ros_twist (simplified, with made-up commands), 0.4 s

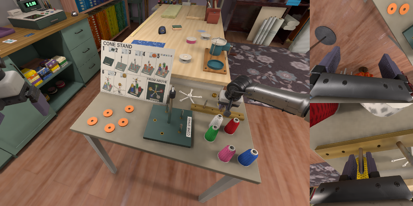R 564 -541 61, 17 -12 -98, 59 81 0, 25. L 556 217 335, 0 0 -100, 0 -100 0, 94. Base. Head -20 47. Camera 235 -27 607, 64 -23 -73, -34 -94 0

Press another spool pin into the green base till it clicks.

right_twist: {linear: {x: 0.000, y: -0.001, z: -0.001}, angular: {x: 0.00, y: 0.00, z: 0.00}}
right_gripper: {position: 0.000}
left_twist: {linear: {x: 0.000, y: 0.000, z: 0.000}, angular: {x: 0.00, y: 0.00, z: 0.00}}
left_gripper: {position: 0.094}
cmd_vel: {linear: {x: 0.000, y: 0.000}, angular: {z: 0.000}}
head: {pan: 0.00, tilt: 0.00}
